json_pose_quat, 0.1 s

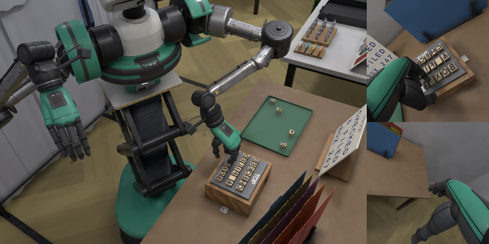R 351 -302 366, 1 0 -100, 100 0 1, 96, tips 15 -12 123, 21 106 124, 4 106 125, -13 107 122, -28 104 102. L 427 93 115, -9 -5 -100, -87 -49 10, 15, tips 15 -26 124, 15 -68 125, 6 -43 72, -10 -40 62, -21 -39 57. Base. Camera 983 -316 954, -64 31 -70, 48 88 -5
{"right": {"position": [0.351, -0.302, 0.366], "rotation": [0.002, 0.708, 0.706, 0.001], "gripper": 0.096, "thumb": [0.015, -0.012, 0.123], "index": [0.021, 0.106, 0.124], "middle": [0.004, 0.106, 0.125], "ring": [-0.013, 0.107, 0.122], "little": [-0.028, 0.104, 0.102]}, "left": {"position": [0.427, 0.093, 0.115], "rotation": [0.044, 0.862, -0.504, -0.024], "gripper": 0.015, "thumb": [0.015, -0.026, 0.124], "index": [0.015, -0.068, 0.125], "middle": [0.006, -0.043, 0.072], "ring": [-0.010, -0.040, 0.062], "little": [-0.021, -0.039, 0.057]}, "base": [0.000, 0.000, 0.000]}

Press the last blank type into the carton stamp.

{"right": {"position": [0.352, -0.302, 0.366]}, "left": {"position": [0.427, 0.093, 0.104], "rotation": [0.045, 0.862, -0.505, -0.026], "middle": [0.006, -0.043, 0.074], "ring": [-0.010, -0.040, 0.064], "little": [-0.021, -0.039, 0.059]}}
